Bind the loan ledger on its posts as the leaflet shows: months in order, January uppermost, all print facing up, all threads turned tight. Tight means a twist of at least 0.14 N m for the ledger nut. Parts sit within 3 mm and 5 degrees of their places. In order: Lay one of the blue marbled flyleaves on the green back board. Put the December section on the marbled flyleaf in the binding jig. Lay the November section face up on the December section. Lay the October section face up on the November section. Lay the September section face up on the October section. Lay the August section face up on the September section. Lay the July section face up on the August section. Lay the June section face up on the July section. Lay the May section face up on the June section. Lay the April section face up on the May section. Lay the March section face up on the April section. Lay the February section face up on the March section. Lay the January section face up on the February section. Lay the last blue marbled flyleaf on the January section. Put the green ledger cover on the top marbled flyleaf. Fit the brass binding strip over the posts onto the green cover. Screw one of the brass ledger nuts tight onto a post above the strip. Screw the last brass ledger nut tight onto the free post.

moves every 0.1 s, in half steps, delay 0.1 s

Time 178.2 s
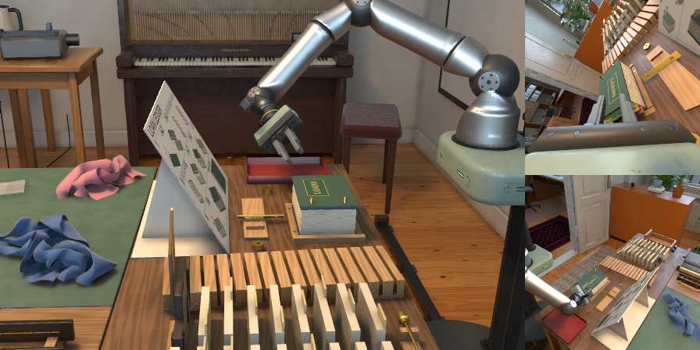C521 R518610578534538414425566499025e563533657

R479506469500468579500
R481512469502464577500
R479514471504460574500
R480518473505458572500
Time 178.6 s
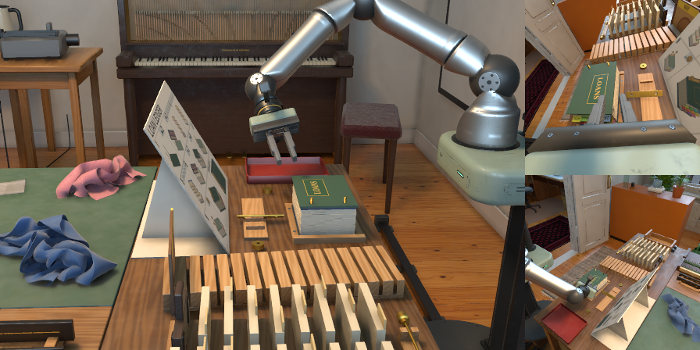C521 R513612570525558423404505472025e563529653

R481522473507454570500e493500483
R482526475509450567500
R482528476510448565500
R485530480512446563500
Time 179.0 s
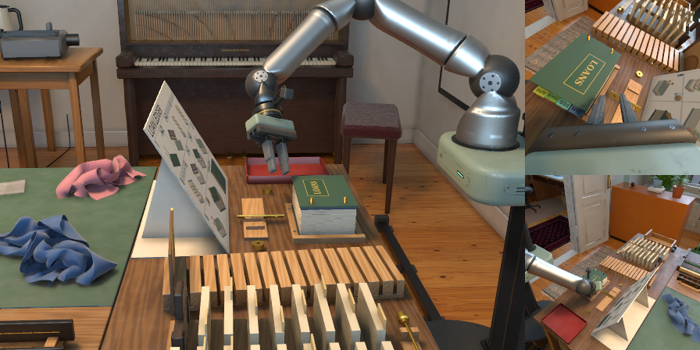C521 R508617564516573434431461439025e562529648

R487534482513442559500
R490536485515444554500
R492534487516448548500
R494530489512460535500
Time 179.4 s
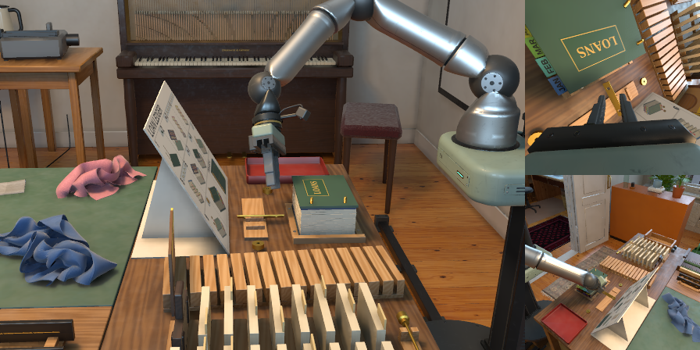C521 R506625560507585447485449415025e559528642

R494522491507478519500
R497514496504490510500
hold
hold
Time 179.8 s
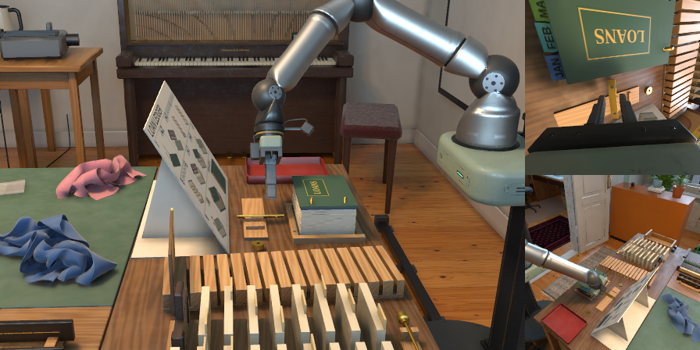C521 R505629559503588452506452412025e558529639

hold
R501506496
R501516492
R502524488
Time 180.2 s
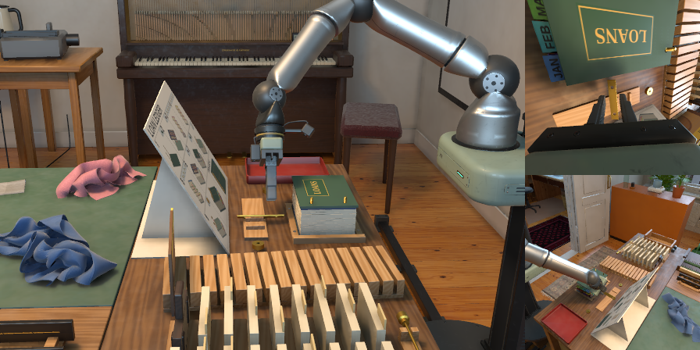C521 R505630558503588452506452412025e558530639

R502528486
R500526488
R500522490502500498500
R503516491e491516495
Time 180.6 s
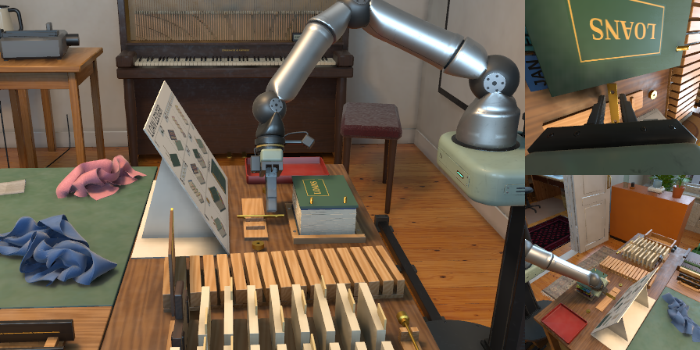C521 R505635555503588453506452412025e556532637

R501512494500500500500
R500506498
hold
hold
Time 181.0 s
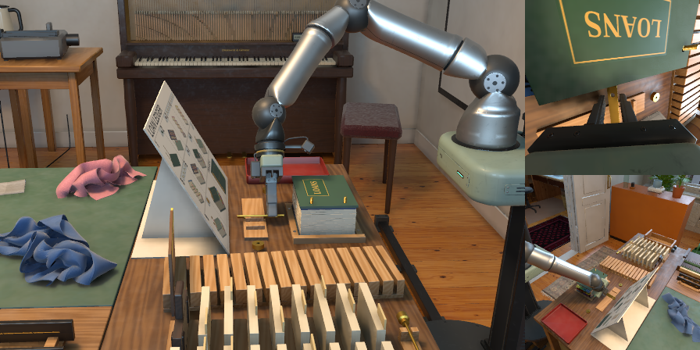C521 R505638554504588453506453412025e555535636

hold
R500500500500500500475
hold
hold
hold
